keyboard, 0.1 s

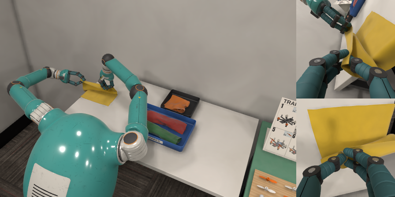R -211 1089 1418, -12 97 20, -89 -19 41, 0, tips 0 -7 145, 12 4 147, -12 3 146. L -368 1091 1487, 99 13 -11, -16 91 -38, 0, tips 0 7 146, 12 -2 147, -12 0 147. Base. Camera 1163, 3 64 77, 100 -5 0

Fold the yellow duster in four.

R> a2 f3 s4 k1 L> a2 f3 s4 i2 e1
